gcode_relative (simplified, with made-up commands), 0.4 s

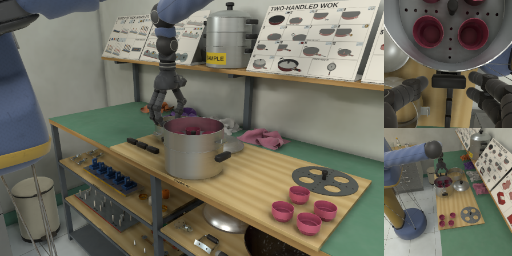R 643 -2 172, 0 0 -100, -100 -1 0, 68, tips 0 -46 177, 15 45 178, -15 44 178. Camera -44 -806 473, 68 67 -31, 70 -71 0

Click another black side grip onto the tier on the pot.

G91 G1 X-8.1 Y44.2 Z12.5 A-7.0 B-0.2 C0.0 S39.3
M100 (thumb) 0.0 15.2 0.1
M100 (index) 0.0 -16.0 0.0
M100 (middle) 0.0 -15.4 0.1
